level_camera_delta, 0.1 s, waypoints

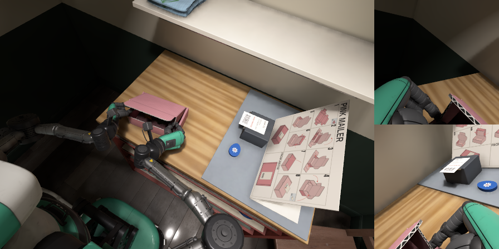R -8 688 392, 0 52 86, 100 1 -1, 0, tips 18 37 124, 18 50 125, 6 45 63, -10 43 56, -22 42 51. L -199 690 471, 63 53 57, 67 1 -75, 0, tips 16 -41 125, 16 -56 126, 6 -45 63, -10 -43 56, -22 -42 50. Base. Camera 1640, 5 87 50, 100 -6 0

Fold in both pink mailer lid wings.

R500502501499499500500t499518493i501484493m500499501r500499501l501500501 L502501500499501500501t500493498i502508497m500500500r500500500l501501501 B500501500
